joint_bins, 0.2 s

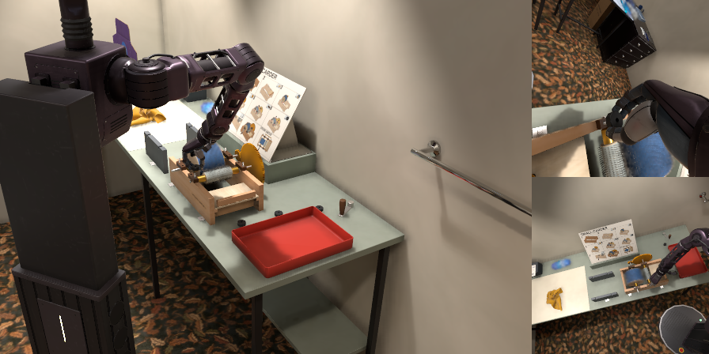R joints 92 23 -147 92 26 8 38, 458 -50 165, 17 0 -99, -4 100 0, 21, tips 12 19 104, 20 53 106, 5 52 105, -9 35 48, -18 35 43. Torso joints 866. Base. Camera -933 -845 963, 82 32 -47, 37 -93 1

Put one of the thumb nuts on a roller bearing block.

122 123 129 118 127 131 130 18 128 130 127 128 127 127 128 127 127 128 129 127 128 128 128 128 128 128 128
